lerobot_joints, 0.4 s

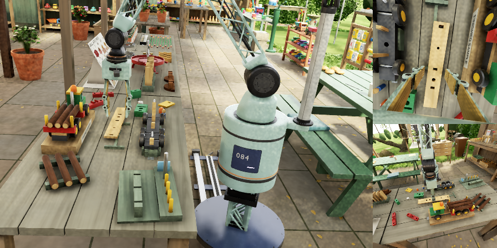R joints 75 32 122 0 26 -94, 197 -609 67, 0 0 -100, 34 -94 0, 72. Torso joints 34. Base. Camera 1509 122 667, -88 -26 -40, -32 95 7
{"j1.pos": 74.6, "j2.pos": 32.3, "j3.pos": 121.6, "j4.pos": -0.2, "j5.pos": 26.2, "j6.pos": -94.1, "grip.pos": 41, "t1.pos": 34.0, "forward.pos": 0.0, "left.pos": 0.0, "turn_left.pos": 0.0}

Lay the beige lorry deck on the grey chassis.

{"j1.pos": 74.6, "j2.pos": 33.8, "j3.pos": 122.2, "j4.pos": -0.1, "j5.pos": 23.9, "j6.pos": -94.2, "grip.pos": 41, "t1.pos": 33.9, "forward.pos": 0.1, "left.pos": 0.1, "turn_left.pos": 0.0}
